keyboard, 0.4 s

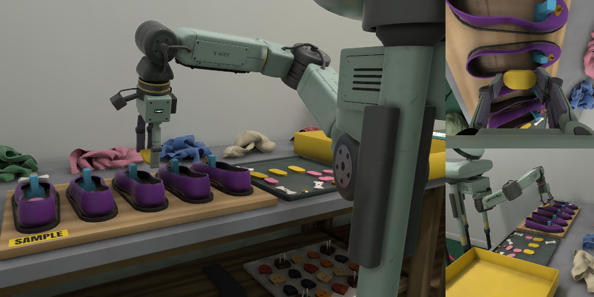R -160 175 780, -14 95 29, -42 -32 85, 61. Base. Camera 1131, 0 21 98, 100 -1 0

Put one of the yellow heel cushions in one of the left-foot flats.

> a76 f1 s53 i3 q1 j2 x1
